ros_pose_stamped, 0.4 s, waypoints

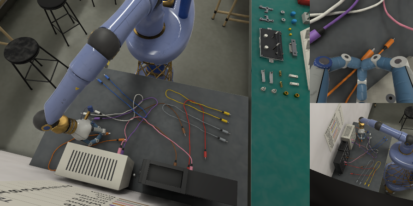R 598 -92 20, -12 53 -84, 76 60 27, 1, tips 0 -9 133, 6 4 130, -8 6 133. Base. Camera 727 165 809, -39 -7 -92, -22 98 2
pose: {position: {x: 0.5979, y: -0.0919, z: 0.0197}, orientation: {x: -0.388, y: -0.877, z: -0.227, w: 0.170}}
gripper: {position: 0.0015}
thumb: {thumb_x: 0.0000, thumb_y: -0.0091, thumb_z: 0.1327}
index: {index_x: 0.0064, index_y: 0.0036, index_z: 0.1299}
middle: {middle_x: -0.0077, middle_y: 0.0059, middle_z: 0.1329}
base: {forward: 0.0000, left: 0.0000, turn_left: 0.000}

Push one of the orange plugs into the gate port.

pose: {position: {x: 0.5978, y: -0.0919, z: 0.0238}, orientation: {x: -0.387, y: -0.877, z: -0.226, w: 0.171}}
gripper: {position: 0.0000}
thumb: {thumb_x: 0.0000, thumb_y: -0.0046, thumb_z: 0.1300}
index: {index_x: 0.0034, index_y: 0.0021, index_z: 0.1285}
middle: {middle_x: -0.0021, middle_y: 0.0015, middle_z: 0.1284}
base: {forward: 0.0001, left: 0.0000, turn_left: 0.000}
